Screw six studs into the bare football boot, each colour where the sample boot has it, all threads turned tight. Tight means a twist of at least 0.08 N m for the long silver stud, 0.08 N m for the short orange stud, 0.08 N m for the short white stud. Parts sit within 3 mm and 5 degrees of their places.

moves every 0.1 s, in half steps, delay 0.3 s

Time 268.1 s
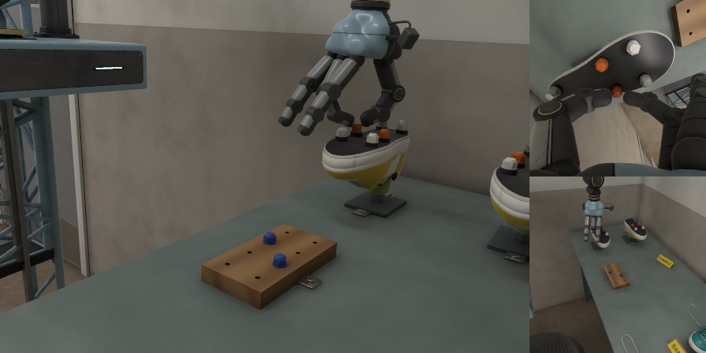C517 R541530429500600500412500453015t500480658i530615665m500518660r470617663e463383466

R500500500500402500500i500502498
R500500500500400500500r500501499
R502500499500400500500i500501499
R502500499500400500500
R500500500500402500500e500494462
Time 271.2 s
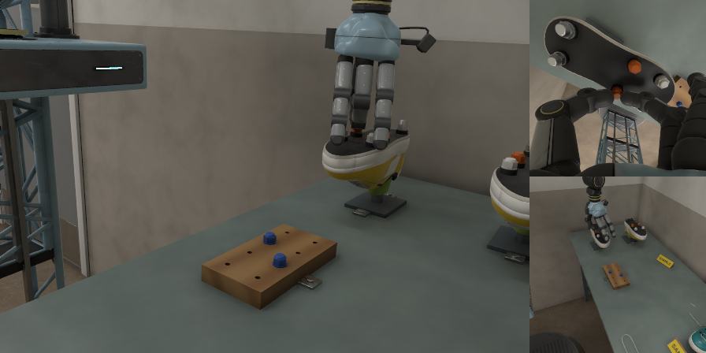C517 R541532429500600500463500407008t500482658i530607670m500514660r470609669e464380455

R498502501500598500500
R500502500500598500500e502524554
R500502500500598500500
R500502500500598500500
R499502498500594500500
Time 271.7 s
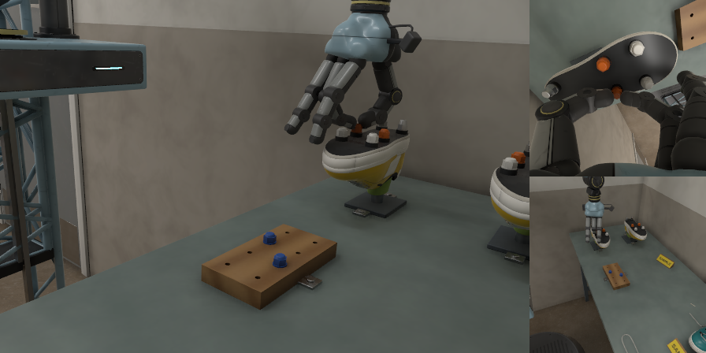C517 R541531430500600500407500464008t500482658i530596675m500513660r470605672e464383465

R499502498498564501500
R499502498498526501500
hold
hold
R499500498t500503498i500499501m500496498r500502499
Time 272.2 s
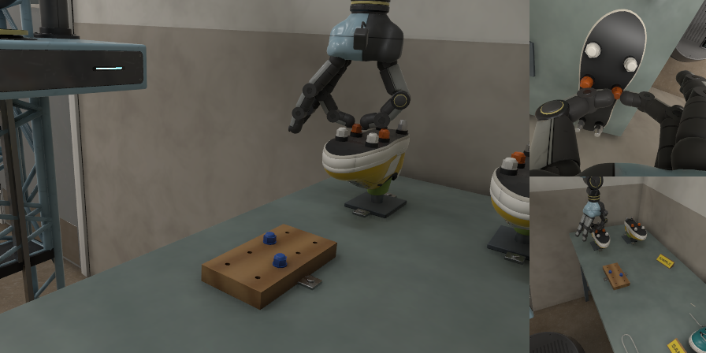C517 R541531430500600499407500537008t500482658i530596675m500513660r470605672e464389478

R499498498500494500500t500501500i500499500m500499500r500501500
R499496498500484500500t500499500i500501500m500501500
R499496498500470500500i500501500
R499496498500442500500t500498500m500502500
R499496498500416500500t500497500i500506497m500504500r500505497
R500496497500402500500i500510495r500508495
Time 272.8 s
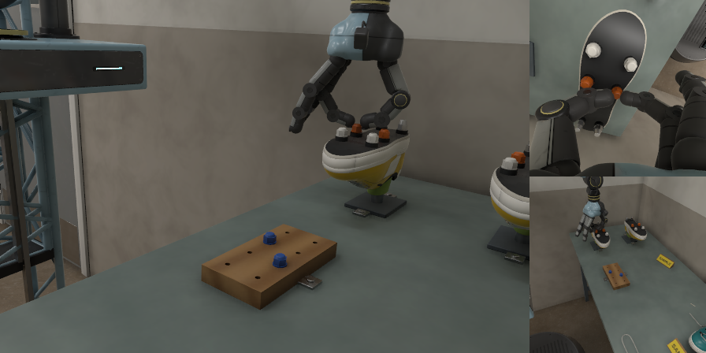C517 R541531430500600499406500533008t500482658i530595676m500513660r470606672e464389478

R500498500501400502500t500499500i500516491r500512491e500478452
R500498500500400500500i500516490r500511491
R500500500500400500500i500515489
R502498499500400500500i500512491r500507494
R502500499500400500500r500505496
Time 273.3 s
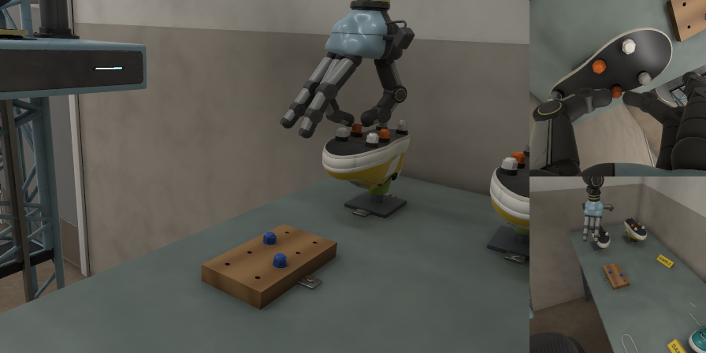C517 R541530429500600500408500460015t500480658i530606671m500517660r470611668e464383466

R500498500502400499500i500505496r500506495
R499498498500400500500
R502500499500402500500
R501502502500402500500r500505496
R500502500500400500500e503494462
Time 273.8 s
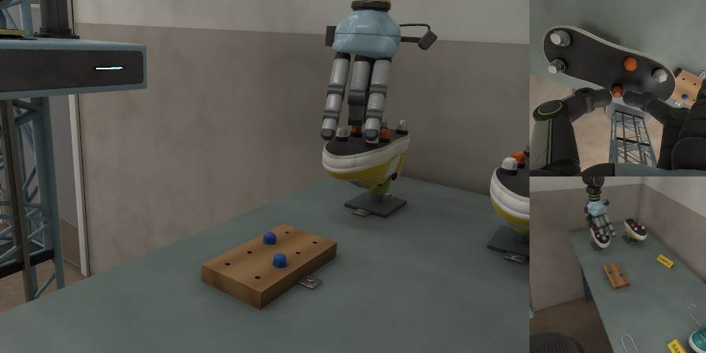C517 R541530429500600500478500402015t500480658i530624658m500518660r470614666e463378453

R500504500500400500500r500505496
R500504500500400500500r500505496
R500504500501400502500r500505496
R500502500501414502500r500505495
R500502500500452500500r500504496
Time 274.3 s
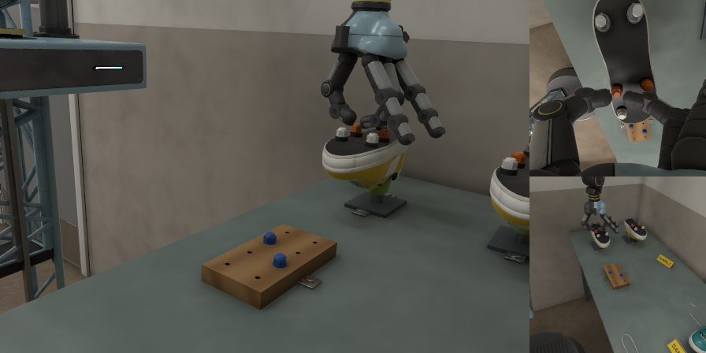C517 R541531430500600499565499424015t500480658i530624657m500518660r470618663e464376442

Rr500504496
R500500500502498499500r500503497
hold
hold
R498498501500504500500t500503500m500498500r500505495
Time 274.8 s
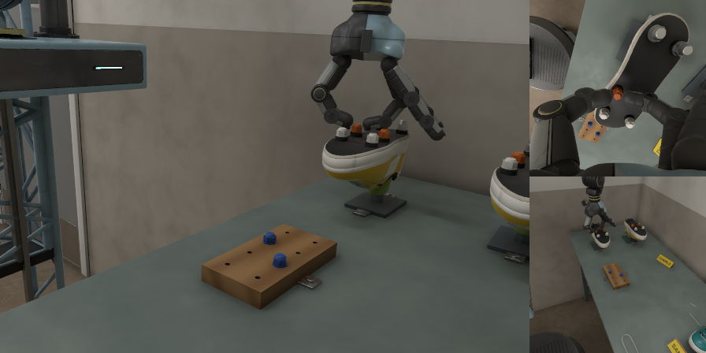C517 R541532430500600499597500474015t500480658i530624657m500518660r470620661e464376434

R498498501500506500500t500505500m500495500
R499500498500514500500t500505500
R499500498500528500500t500504500m500495500
R500500500500558500500t500500499m500499499
R500502500500586500500t500501498i500499501m500496498r500504497
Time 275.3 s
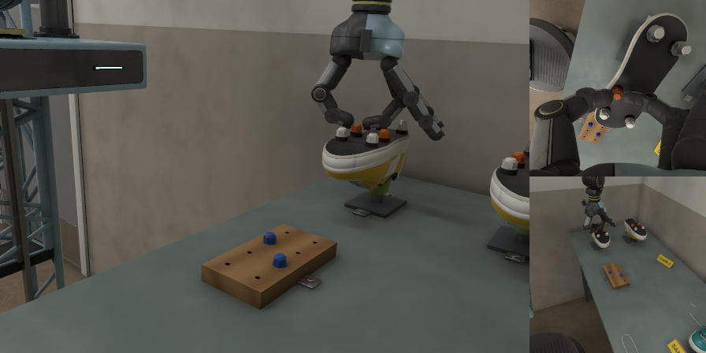C517 R541532430500600500596500472011t500482658i530624657m500516660r470619662e464376434

R499502498500598500500t500502498i500495504m500495497r500501500
R499502498501600502500t500503498i500493506r500498502
R499500498501600502500i500493506r500495504
R499500498498600501500t500504498i500492506m500494497r500493505
R497500500498600501500t500505498i500492506m500494497r500493505e498512555
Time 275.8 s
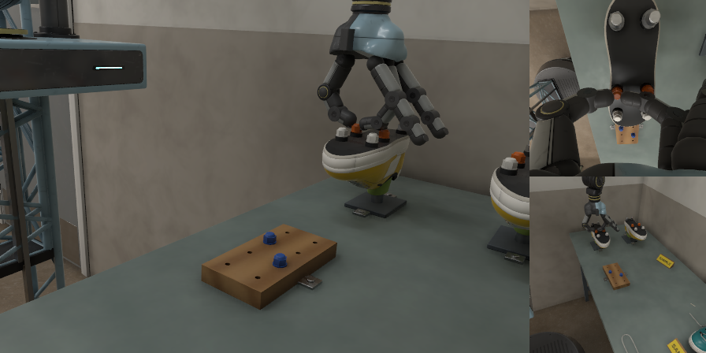C517 R541532429500600500564500423008t500482658i530623658m500514660r470621660e464377441

R497502500500598500500i500493505r500492506
R497502500500598500500i500492505r500492505
R499502498500600500500i500493504r500493505
R500502500498600501500i500494504r500497502
R497502500498600501500i500494504r500497502
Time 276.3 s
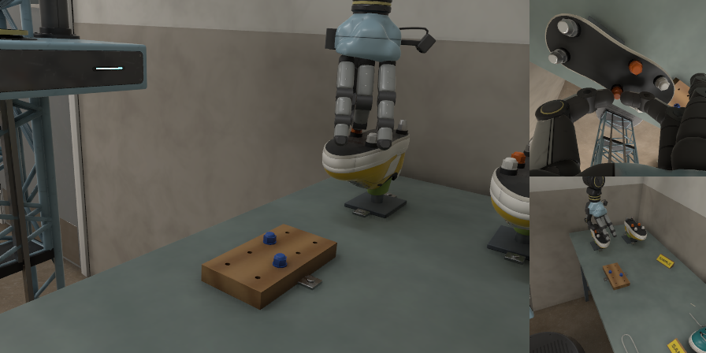C517 R541532429500600500468500405008t500482658i530611668m500514660r470611668e464380456

R498502501500600500500i500495503r500501499
R498502501500600500500i500498501
R498502501500598500500e503528559
R500502500500596500500i500499500
R500502500500586500500
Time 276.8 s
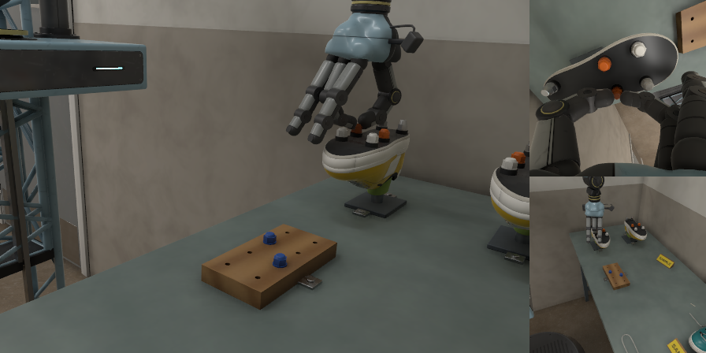C517 R541532430500600500408500461008t500483658i530602674m500514660r470603674e464384466

R499502498500552500500
Ri500497501
hold
Ri500497501
Rt500503498m500496498r500504498
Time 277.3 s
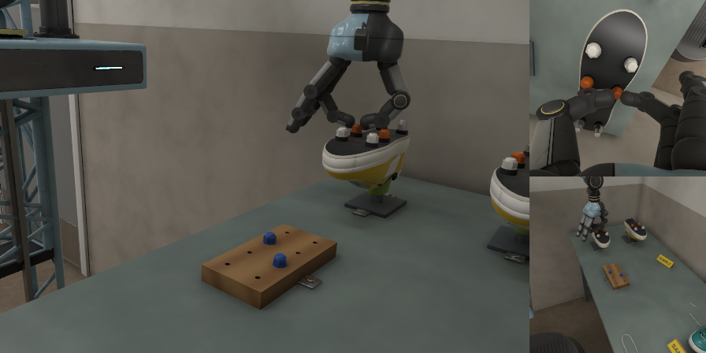C517 R541531430501600500407501537008t500483658i530600674m500514660r470603674e464390479

R499500498t500501500i500501500m500499500r500501499
R499498498500494500500t500499500i500502499m500501500r500499500
R499496498500484500500r500499501
R500496500500470500500t500498500m500502500r500496502
R500496500500440500500t500498500m500502500
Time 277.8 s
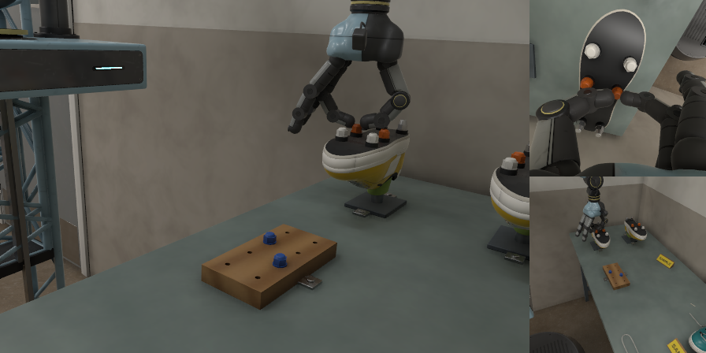C517 R541531430500600500407500537008t500483658i530597675m500514660r470604673e464390479

R499496498500412500500t500497500i500510495m500503500r500508495
R499496498500402500500t500498500i500516491r500516490
R499496498500400500500i500516490r500515490
R502498499500400500500i500514490r500510493
R502500499500402500500i500512491m500501500r500508493
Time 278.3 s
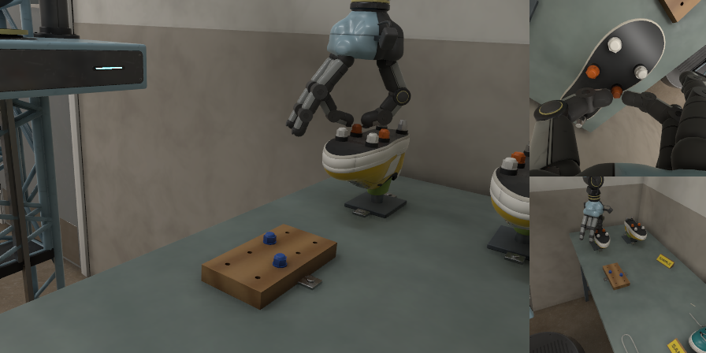C517 R541531429500600500401500485013t500480658i530603672m500516660r470605672e464386472

R502498499500402500500i500509493r500507494
R500498500500400500500
R500498500500400500500i500502498r500507494
R500500500500402500500r500505496e500490462
R500502500500402500500i500501499r500505496
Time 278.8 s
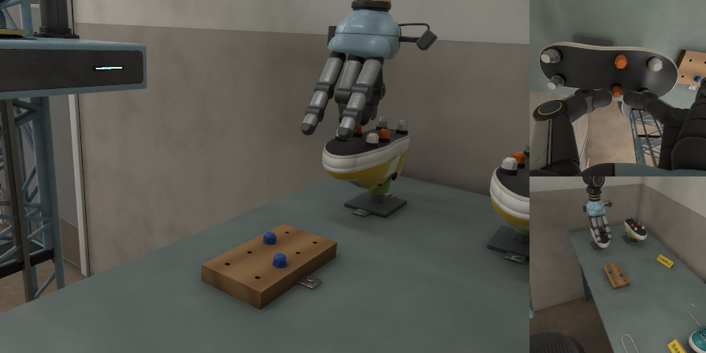C517 R541530429500600500453500412015t500479658i530623658m500518660r470618663e464380458

R501502502502402499500i500503497r500502498
R502502499502402499500
R499504498500402500500r500501498
R498504501500400500500r500503497
R501504502500400500500
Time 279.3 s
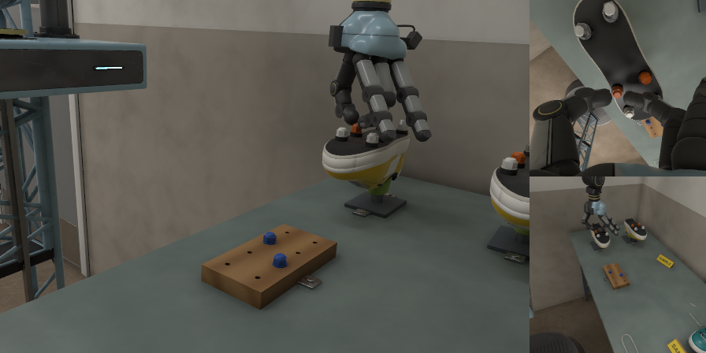C517 R541531429500600500550500414015t500479658i530623659m500518660r470623659e464377444

R502502499500416500500
R500502500500456500500
R500500500500488500500
hold
hold
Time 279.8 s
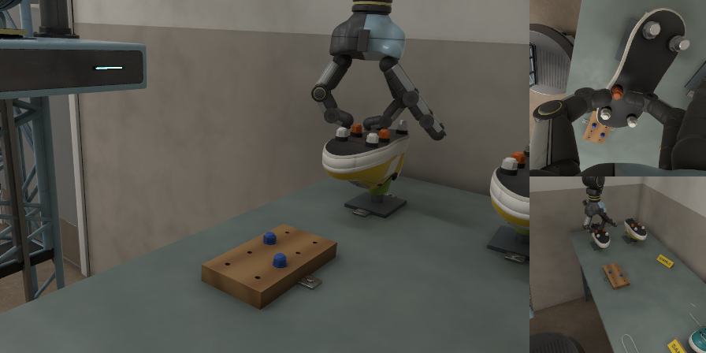C517 R541532429500600500596500471015t500479658i530622659m500518660r470622659e464376435

Rt500503499i500502498m500497500r500502498
R498500501500504500500t500505499m500495500
R498500501500514500500t500505500
R499500498500530500500t500504500m500495500r500503497
R499500498500558500500t500499500m500499500
R499500498500584500500t500501499i500502498m500496498r500502498
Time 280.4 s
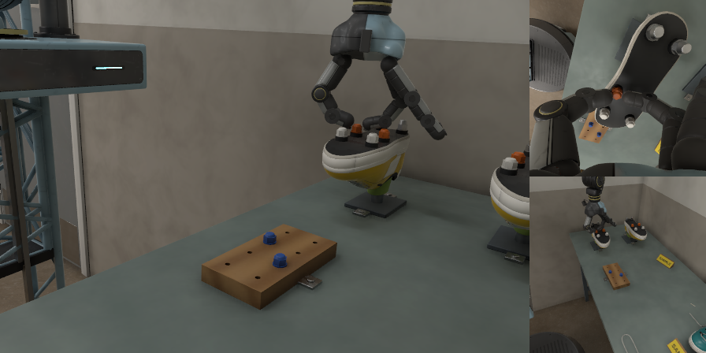C517 R541532430500600500596500471011t500481658i530622660m500516660r470622660e464376435

R499500498500598500500t500501498i500498501m500495497r500499501
R499502498500600500500t500503498i500496503m500494497r500497503e500508548
R499502498500600500500t500504498i500496504r500495504
R497500500500600500500t500505498i500497502m500493497r500494505
R497500500500600500500i500497502r500493505
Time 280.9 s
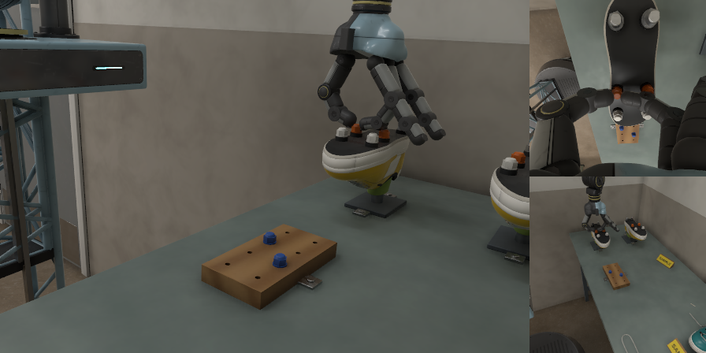C517 R541532429500600500563500423009t500482658i530620662m500514660r470620661e464377442

R497502500500598500500i500493504r500494504
R499502498500598500500i500492505r500496503
R499502498500598500500i500492505
R500502500500600500500i500492505r500502499e502520557
R498502501500600500500
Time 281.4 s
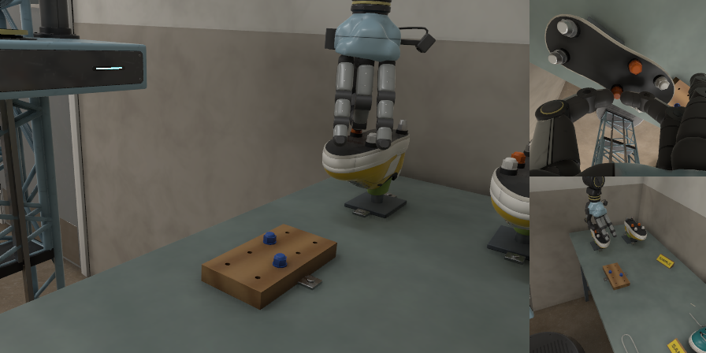C517 R541532429500600500467500406008t500482658i530609669m500514660r470607671e464380456

R498502501500600500500
R498502501501598502500
R500502500501598502500
R500502500498596501500
R500502500498586501500
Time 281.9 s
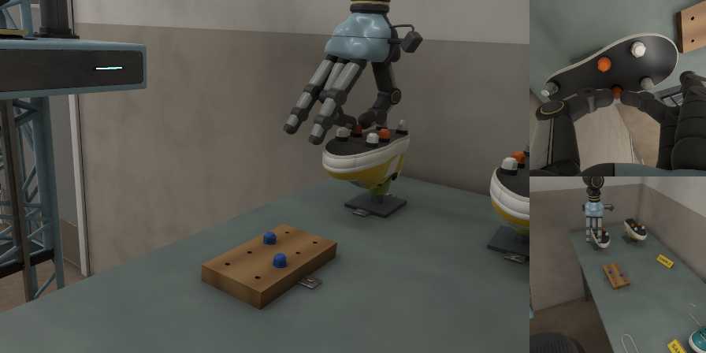C517 R541532430500600500408500462008t500482658i530600674m500513660r470608670e464384467

R500502500500552500500
R499502498500518500500
hold
hold
R499500498t500503498m500496498
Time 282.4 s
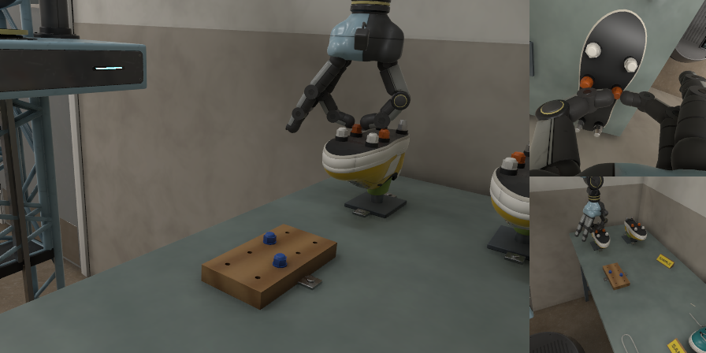C517 R541531430500600500407500537008t500482658i530600675m500514660r470608670e465390479

R499498498500494500500t500501499m500499499
R499496498500484500500t500499500m500501500
R499494498500470500500
R500494500500444500500t500498500m500502500
R500496500500418500500t500497500i500510494m500504500r500507495
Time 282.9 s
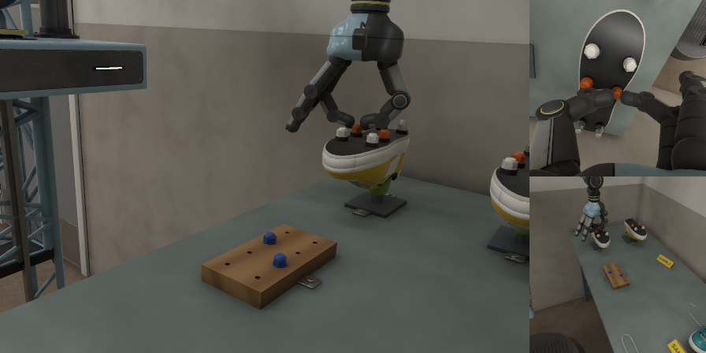C517 R541531430500600500407500537008t500482658i530600675m500513660r470608670e464390479

R499498498500404500500t500498500i500514491r500508494e498476456
R500498497500402500500i500514491r500508494
R502498499500402500500i500513490r500505496
R502498499500400500500i500512491r500505496
R499498498500400500500r500505496
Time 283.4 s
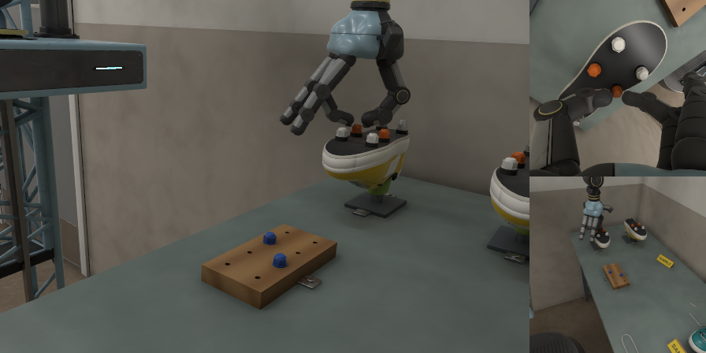C517 R541531430500600500402500479014t500480658i530607670m500517660r470613667e464385470

R500500500500400500500i500505495r500505496
R500500500500400500500i500502498r500505496
R502498499502398499500r500505495
R500500500500398500500i500501499r500505496
R500500500500400500500
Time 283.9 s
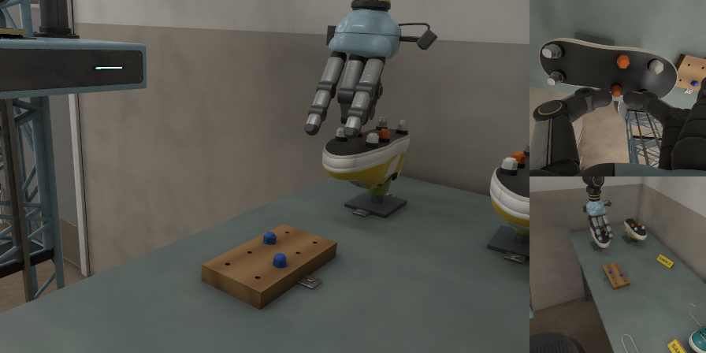C517 R541531429500600499458499409015t500480658i530623658m500518660r470619662e464380457

R500502500500400500500
R499504498500400500500e503496459
R500504500501400502500
R501504502501398502500
R502504499500406500500r500502498
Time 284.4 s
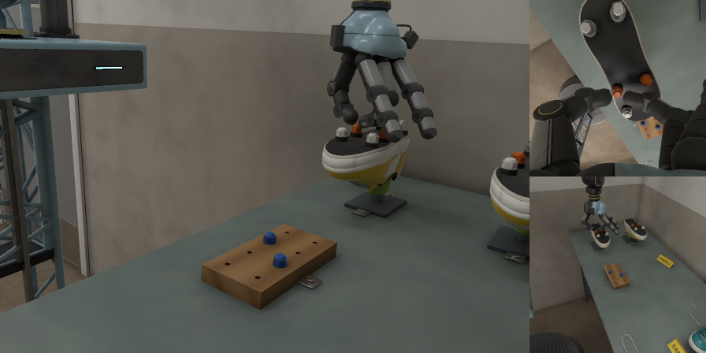C517 R541531429500600499558499418015t500479658i530624657m500518660r470623659e464376442

R500502500502442499500
R498500501502480499500
R500500500500498500500r500503497
hold
Rt500502500m500498500r500502498
